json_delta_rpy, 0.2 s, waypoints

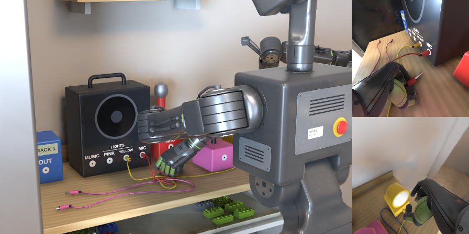R 489 -294 233, 39 21 -90, 34 -94 -7, 13, tips 17 27 107, 17 67 108, 6 44 75, -10 40 66, -21 40 59. L 543 29 -4, 40 -5 -92, -13 -99 0, 12, tips 18 -27 106, 17 -66 108, 7 -44 74, -10 -40 66, -21 -39 59. Base. Camera -851 957 627, 80 -55 -25, -57 -82 0

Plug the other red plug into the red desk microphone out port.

{"right": {"position": {"x": 0.1, "y": 0.1, "z": -0.1}, "grip": 0.14, "thumb": {"thumb_x": 0.1, "thumb_y": -0.8, "thumb_z": 0.2}, "index": {"index_x": -0.1, "index_y": -0.2, "index_z": 0.0}, "middle": {"middle_x": -0.8, "middle_y": -0.4, "middle_z": 0.0}, "ring": {"ring_x": -0.1, "ring_y": 0.3, "ring_z": 0.2}, "little": {"little_x": 0.3, "little_y": 0.0, "little_z": 0.2}}, "left": {"position": {"x": -0.5, "y": 0.0, "z": -2.2}, "rotation": {"roll": -0.1, "pitch": 0.0, "yaw": 0.0}, "grip": 0.05, "thumb": {"thumb_x": 0.0, "thumb_y": -4.9, "thumb_z": 0.0}, "index": {"index_x": 1.0, "index_y": 4.9, "index_z": 0.0}, "middle": {"middle_x": 0.0, "middle_y": 0.0, "middle_z": 0.1}, "ring": {"ring_x": 0.0, "ring_y": 0.0, "ring_z": 0.1}, "little": {"little_x": 0.1, "little_y": 0.0, "little_z": 0.1}}, "base": {"forward": -0.1, "left": -0.1, "turn_left": 0.0}}
